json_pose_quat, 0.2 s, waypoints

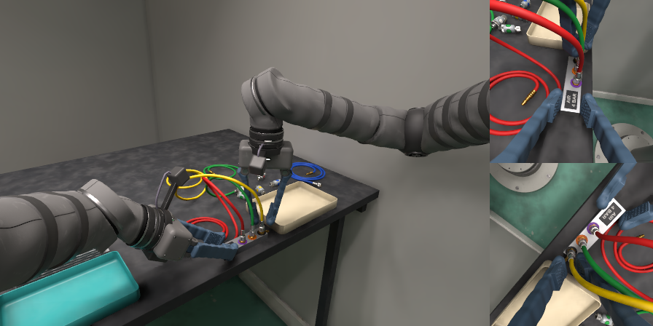R 462 -296 51, 0 -1 -100, 88 47 0, 14. L 499 -201 25, -31 -75 -59, -92 38 0, 27. Camera 234 183 396, 46 -80 -39, -86 -50 1
{"right": {"position": [0.462, -0.296, 0.051], "rotation": [0.003, 0.516, 0.857, -0.001], "gripper": 0.014}, "left": {"position": [0.499, -0.201, 0.025], "rotation": [0.377, 0.495, -0.740, 0.255], "gripper": 0.027}}

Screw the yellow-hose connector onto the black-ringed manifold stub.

{"right": {"position": [0.463, -0.295, 0.050], "rotation": [0.004, 0.466, 0.885, -0.002]}, "left": {"position": [0.499, -0.201, 0.024], "rotation": [0.376, 0.495, -0.741, 0.254], "gripper": 0.017}}
